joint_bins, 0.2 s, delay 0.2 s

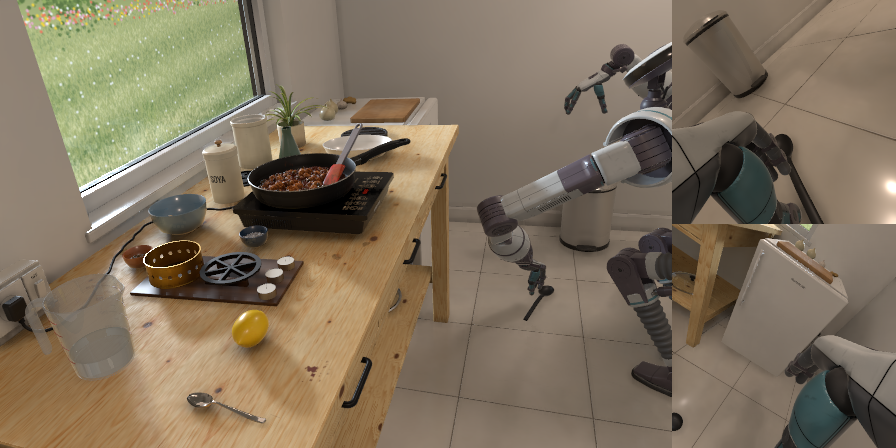R joints 86 63 -6 119 85 -95 4, 682 -367 814, 0 0 -100, 82 57 0, 119, tips 21 -14 152, 30 130 154, 6 130 155. L joints 103 35 -117 90 68 -12 -17, 593 46 124, -1 0 -100, -18 98 0, 40, tips 22 -27 153, 29 -86 155, 6 -88 154. Torso joints 97. Base. Camera -574 1815 1461, 76 -49 -43, -58 -81 -10

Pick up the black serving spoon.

129 128 128 128 128 128 128 255 128 128 128 128 128 128 128 128 128 102 131 159 134 74 110 183 80 128 128 128 128 128 128 128 128 128 128 128 128 128
